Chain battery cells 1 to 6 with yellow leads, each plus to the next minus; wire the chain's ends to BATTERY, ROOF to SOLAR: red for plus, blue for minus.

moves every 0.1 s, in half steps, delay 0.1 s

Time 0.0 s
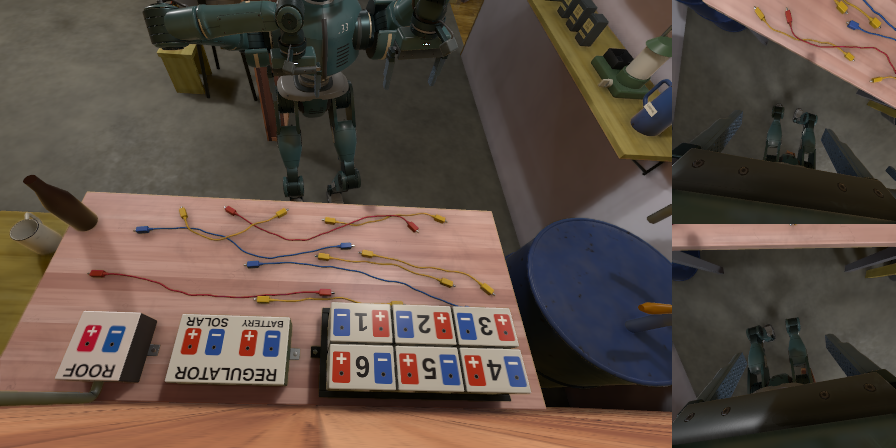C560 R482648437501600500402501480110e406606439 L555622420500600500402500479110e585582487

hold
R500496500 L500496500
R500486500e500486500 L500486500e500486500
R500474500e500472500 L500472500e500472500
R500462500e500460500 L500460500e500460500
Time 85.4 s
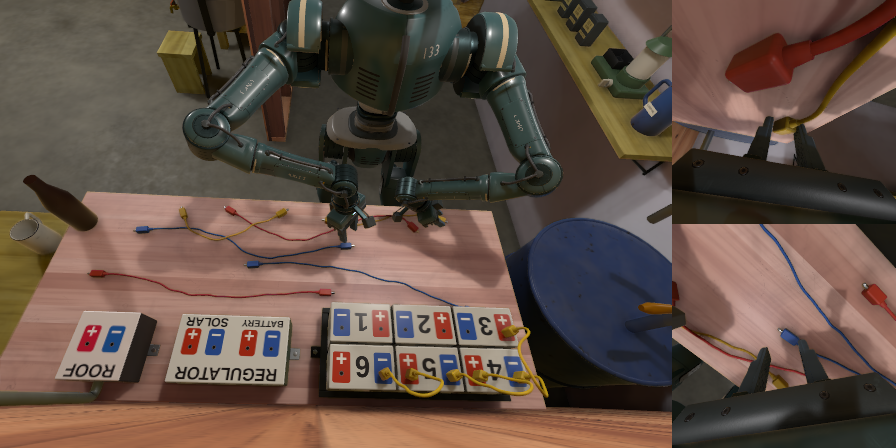C560 R522694351514598490440500420039e443617364 L599709374570572502497501600029e622630357

hold
hold
hold
R502500500502498500500 L498496498501500504500
R506500503502496500500 L496488497502500511500
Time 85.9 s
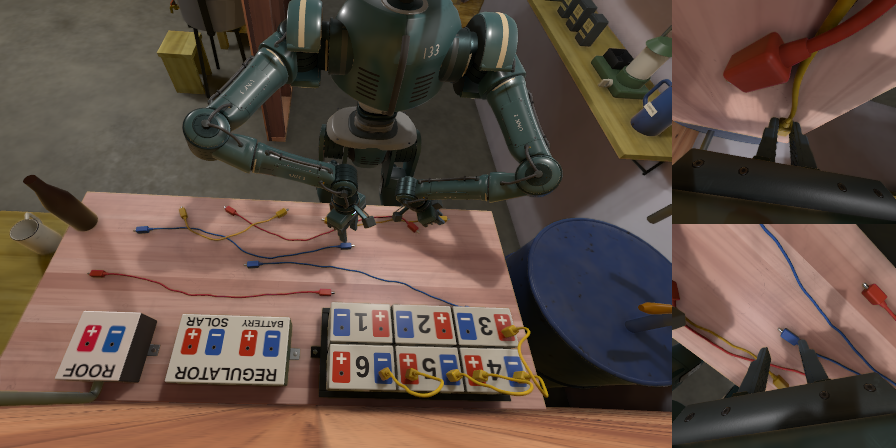C560 R522693351514598490440500420039e443617364 L599709374570572502497501600017e622630357

R511498506500492500500 L491474494501498518500
R514498511500488500500 L485464493502498525500
R516498515500486500500 L479454490502498533500
R518498515500484500500 L478450488501498537500
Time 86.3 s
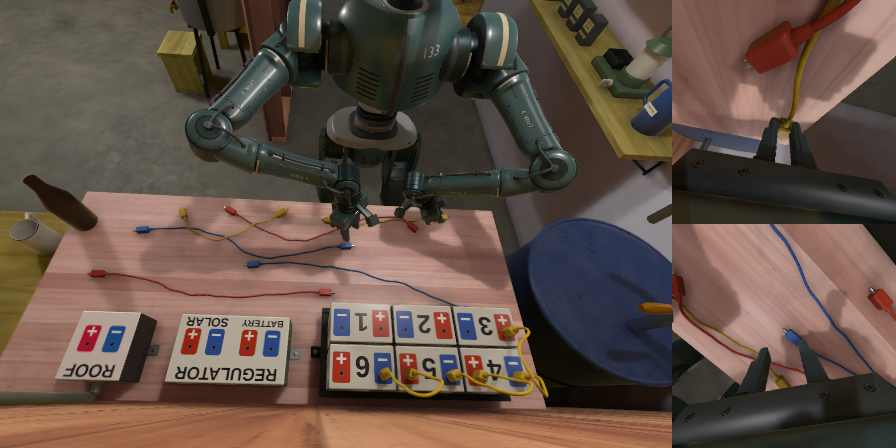C560 R524693352514599491444500417039e444617364 L597704373560580503496499600017e628624357

R519500516500484500500 L476448485501496537500
R519502518500484500500 L477448484503496537500
R519502518500484500500 L477448482503498539500e561454535
R521502516500482500500 L475450481501498539500e560462539
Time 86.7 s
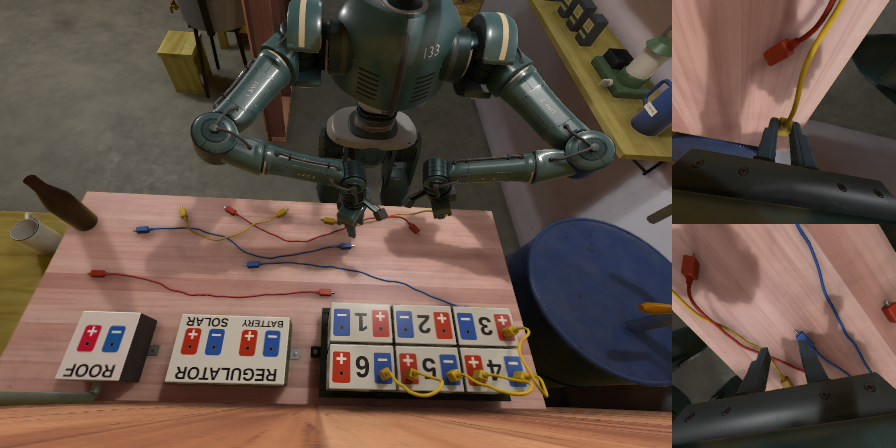C560 R528693355515599493454500411039e447617362 L592693370536593505494497600017e642615363

R521502516500482500500 L473452479499498538500e555472543
R519502516500484500500 L474452477499496538500
R514502513500488500500 L474452473499496538500
R510502510500490500500 L475454471499496538500
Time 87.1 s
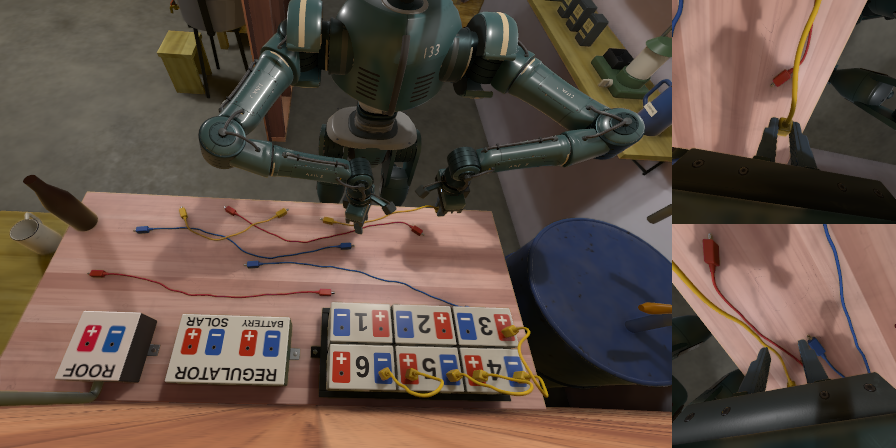C560 R532694359516599495466500406039e451618360 L587682365509600505494495600017e654608372

R507500505 L476456467499496538500
R504500503 L476456465497496538500
L478458463497496538500
L481460460497496538500
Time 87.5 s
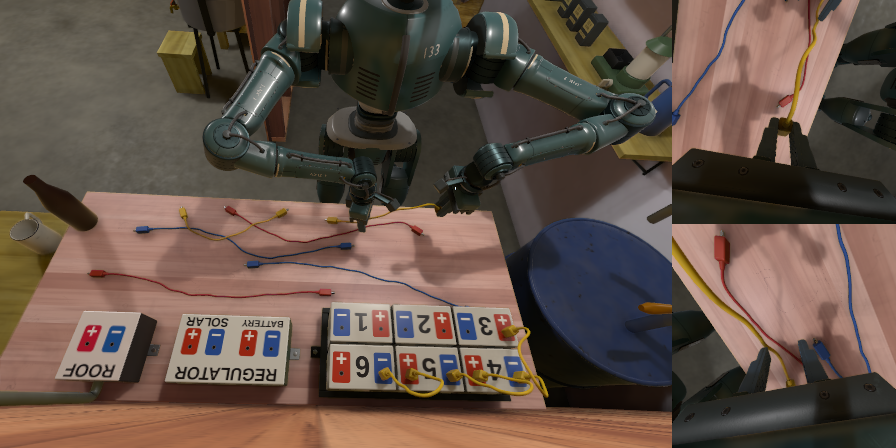C560 R534694360516599495470500405039e452618359 L582672359481598504493495600017e662607381

L488462457495494538500
L496466455493494537500
L510472459493494537500
L521478461493494537500
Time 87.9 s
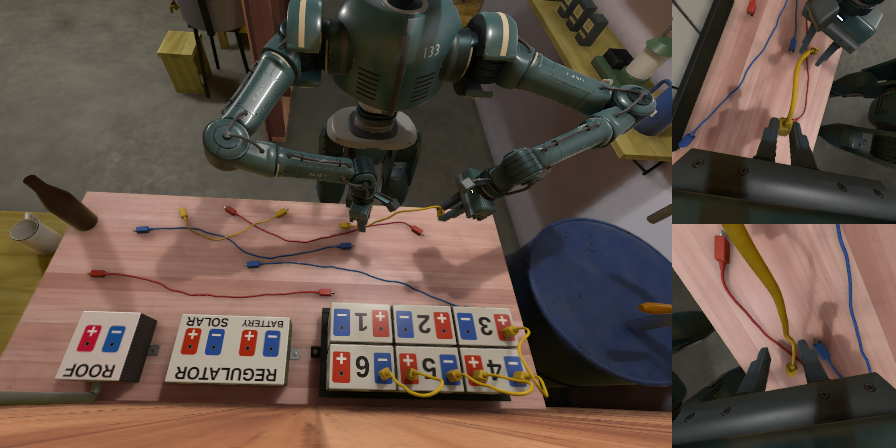C560 R534694360516599495470500405039e452618359 L579664350455589499491496599017e667607389

L532486471492492535500
L536492480490492531500
L530496489492494521500
L521498494496496513500
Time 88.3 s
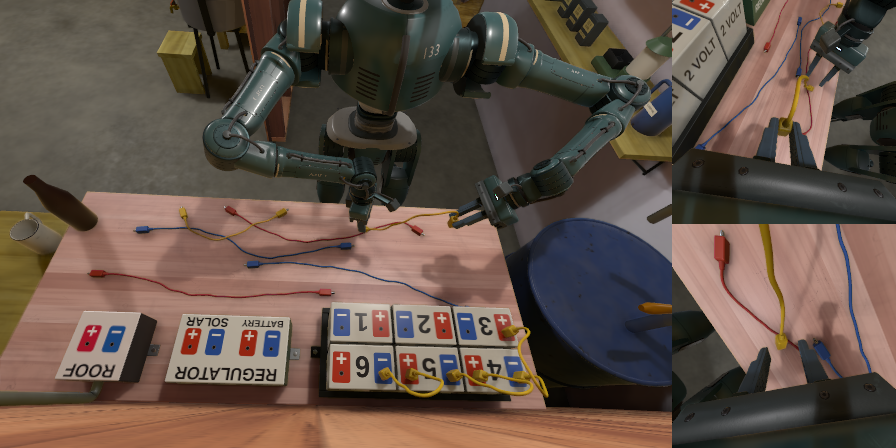C560 R534694360516599495470500405039e452618359 L585661344434575492486499599017e673609401

L511500498
L504500499500498502500
hold
L500500502500500500500
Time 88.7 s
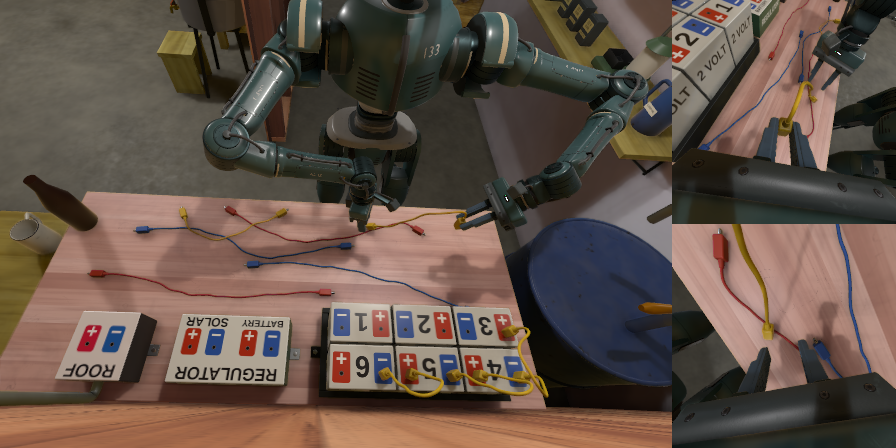C560 R534694360516599495470500405039e452618359 L588661343430570489484500599017e674609406

hold
hold
hold
R502502502502502500500
R505504505504504501500
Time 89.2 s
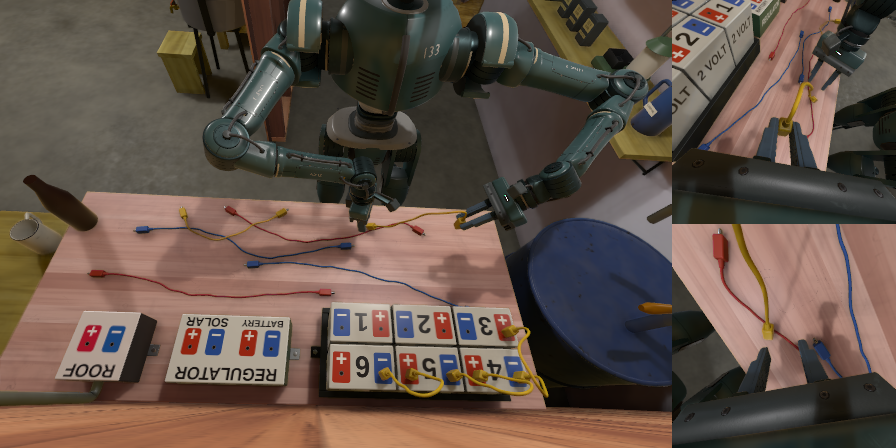C560 R534694360516599495470500405039e452618359 L588661343430570489484500599017e674609406

R508508510508510503500
R512512512509516504500
R516516515513522506500
R518520515515524507500
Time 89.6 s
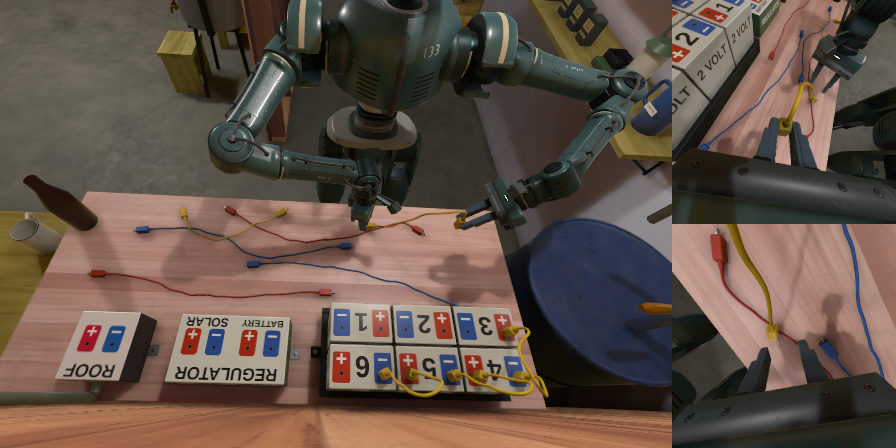C560 R536695362514599499463504407039e455620358 L588661343430570489484500599017e674609406

R516526513513520504500
R515528509511516504500
R513530504508512503500
R512528500504506501461
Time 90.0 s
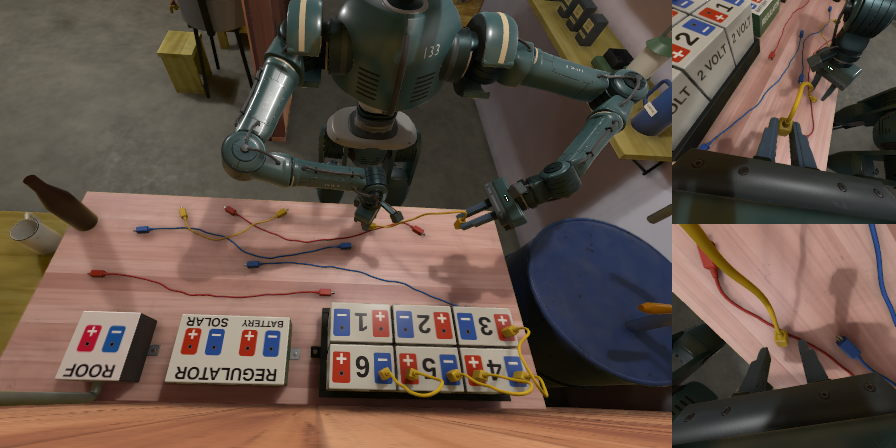C560 R539701365510599507450511414039e461625358 L588661343430570489484500599017e674609406

R506524499e510510500
R504516499e509502498
hold
hold
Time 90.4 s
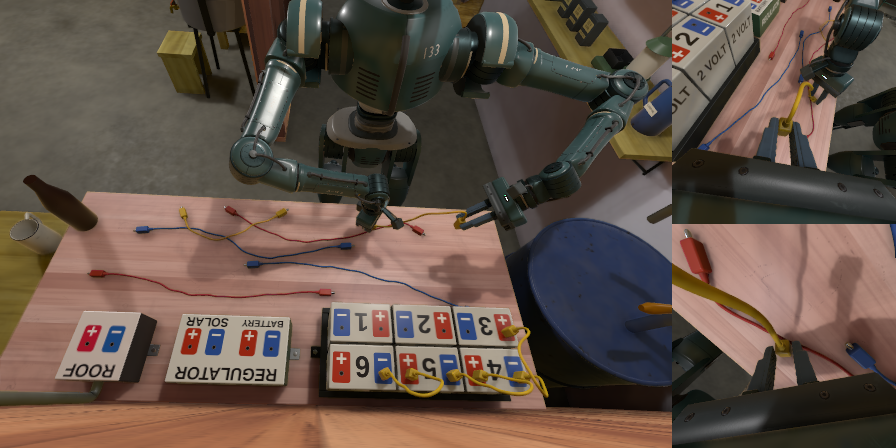C560 R541706365510599509447513416019e463627357 L588661343430570489484500599017e674610406

hold
hold
R501492492498502500500 L499500492500498500500
R503480482496504497500 L499498482500494500500
R506464465491508494500 L498496467500486500500
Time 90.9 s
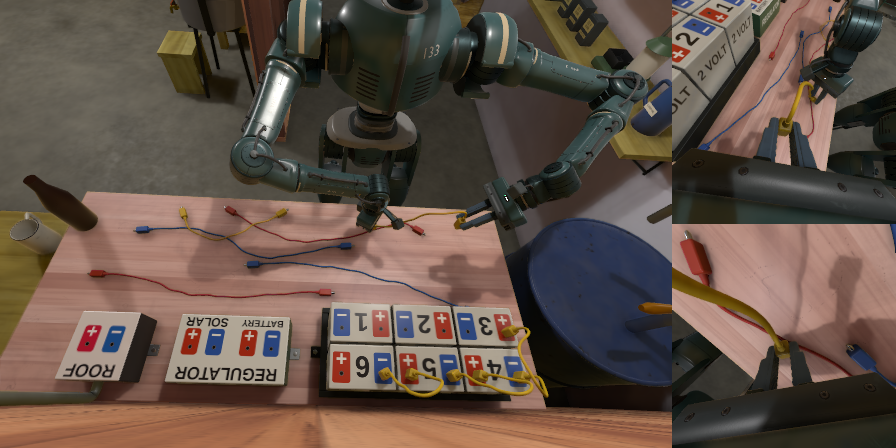C560 R541705365510599508447512416017e463627357 L588661342430570488484500599017e674610405

R510450447487512492500 L496492453500480500500e494496479
R513438431486514489500 L495490440500476500500e491490470
R515430419484516489500 L496488432500474500500e488496467
R516430413482516489500 L496488430498472500500e486496465
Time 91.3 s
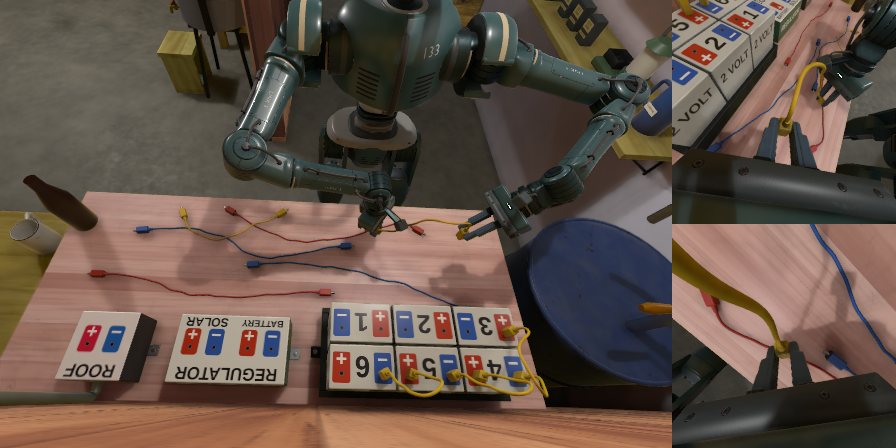C560 R543695354516599499441509420017e461622357 L588659333432570479471500596017e672609401

R516434411482516489500 L496490430498472500500e484498465
R514438411482516489500 L495488428500472500500e484494463
R515438409480516488500 L495488428500472500500e481492460
R517440408480516488500 L495490428500470500500e477496459
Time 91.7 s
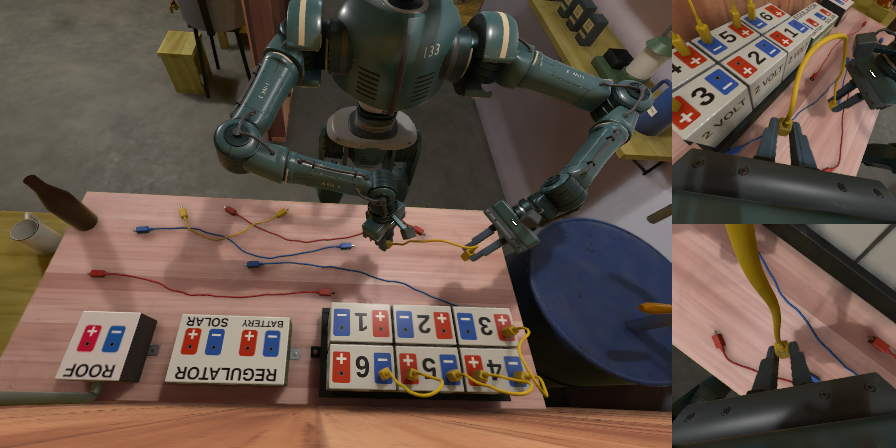C560 R547681335523596484432504427017e460615356 L587657318437570466452500588017e669608393

R517440406482516489500 L496492430500470500500e479494462
R517444406482516489500 L496494430500472500500
R516448403482518487500 L497494428498472500500
R518448402480518486500 L495496428500472500500
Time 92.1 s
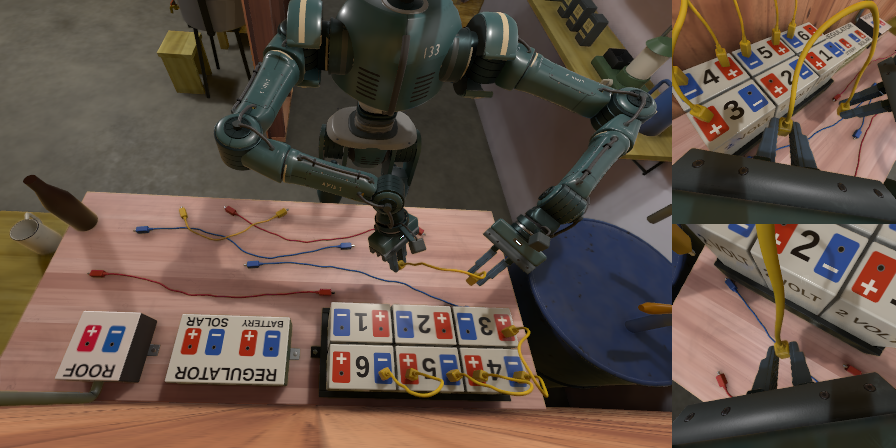C560 R550669316528591468424501435017e462611355 L586655303446570453435501576017e664607384

R518452402480516488500e530488491 L494502430500472500500
R518460402482516489500e536488490 L496510432500472500500
R515468405484514489500 L497516438498474500500
R512482423485512491500 L497520451500478500500
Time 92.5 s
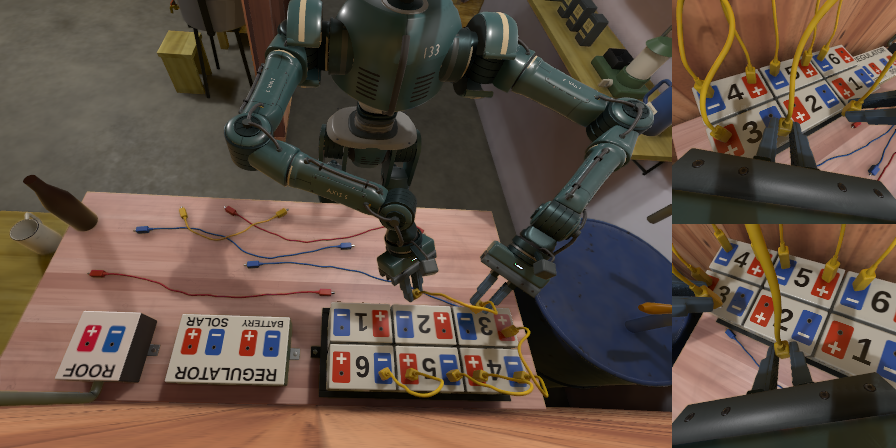C560 R554659294531583453417501445017e468608353 L585655287457570443421501561017e657607375

R508494445489508494500 L498520465500484500500
R506502469492506497500 L499516482500490500500
R503504486 L501512492
R503504496
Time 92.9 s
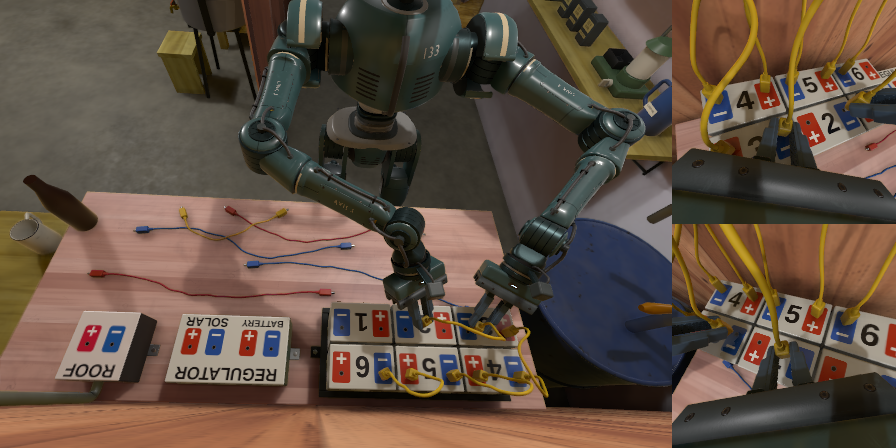C560 R556656282532577445413501451017e474610352 L585659279464570438414501551017e652608370

hold
hold
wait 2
L496500501
L494500501498500500500
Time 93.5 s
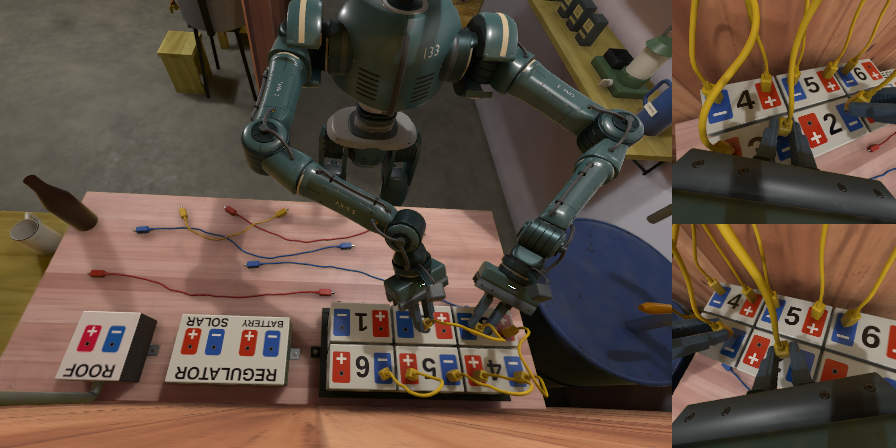C560 R557657281532577444413501451017e475610352 L585660279464570438414501551017e652609370

L494504501
L498508502
L500514500
L500516500
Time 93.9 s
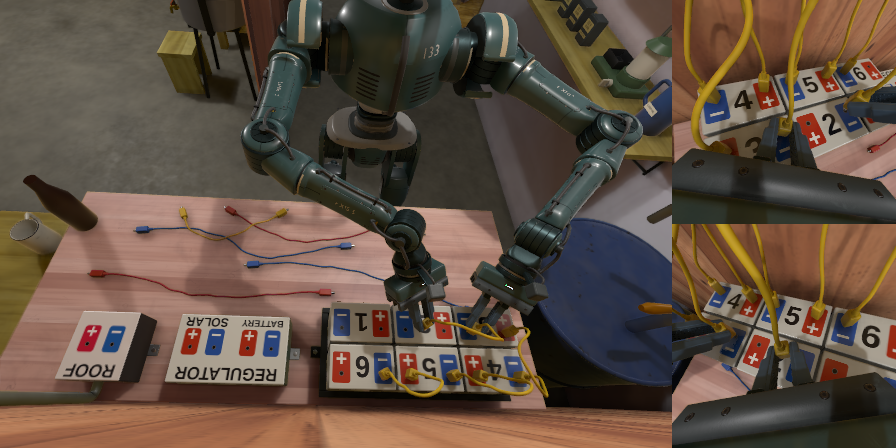C560 R557657281532577444413501451017e475610352 L584661279464569437414501551017e651609369

L502516502
L503520505
L503534505
L502548502
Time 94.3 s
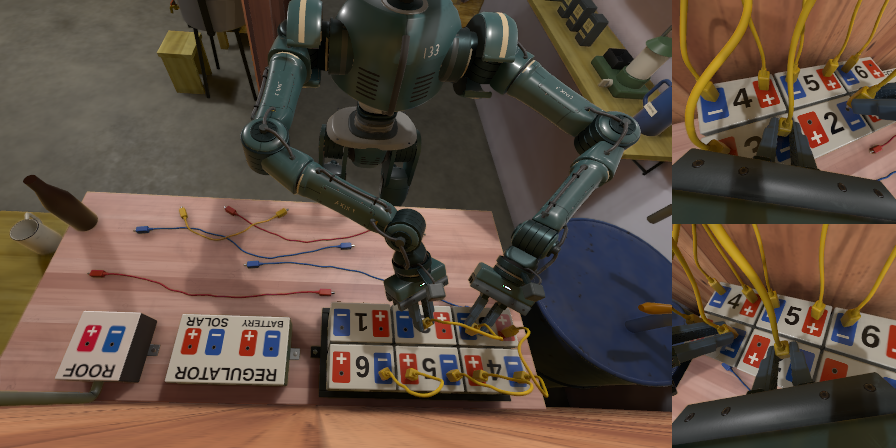C560 R557657281532577444413500451017e475610352 L584662279464568436414502551017e652611370

L502552502
L500552500
L500532500e490496490
L498512498
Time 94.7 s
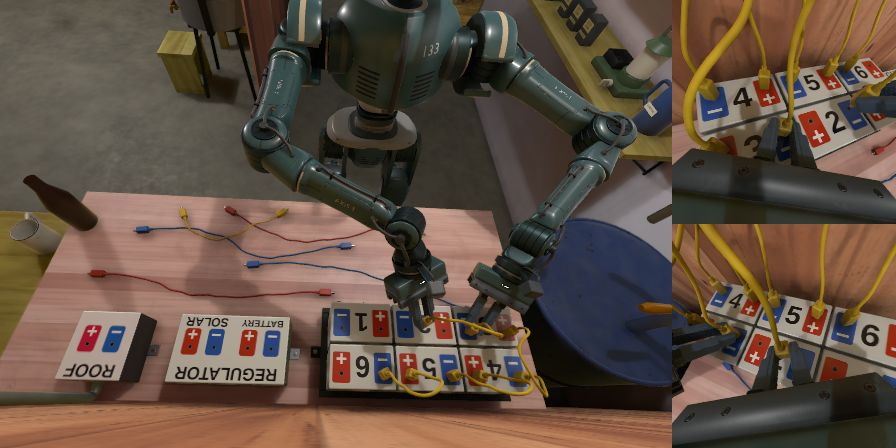C560 R557656282532576444413500451017e475610352 L584664280463566434414502551017e652612370

L498506498
L498506500
hold
hold
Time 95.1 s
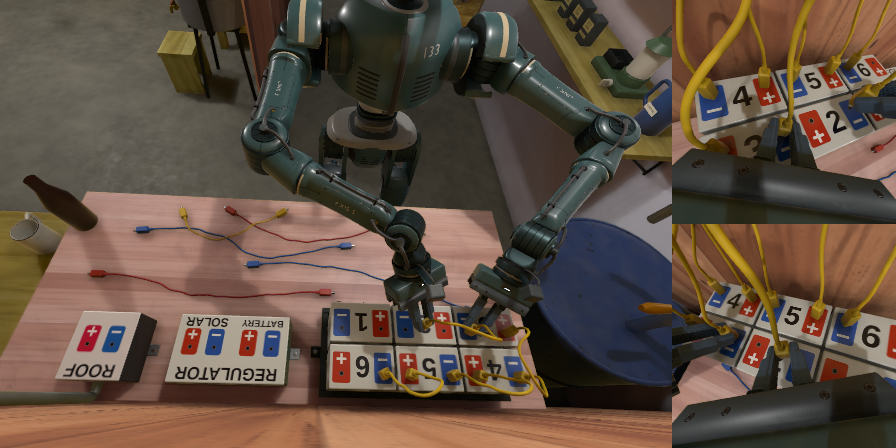C560 R557657281532577444413501451017e475610352 L584664279464569437414501551017e651610369

L502518502495500503500
L503532505491500506500
L502542500507500497500
L498550498525500486500
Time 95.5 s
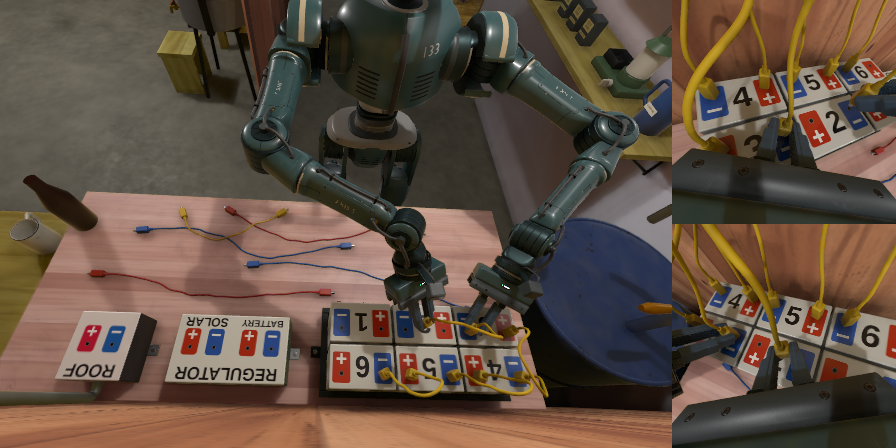C560 R557656282532577444413500451017e475610352 L584664280462564433414502551017e653612371

L500556498518500489500
L502554502504500499500
L502528502502500502500e500504500
L498506500
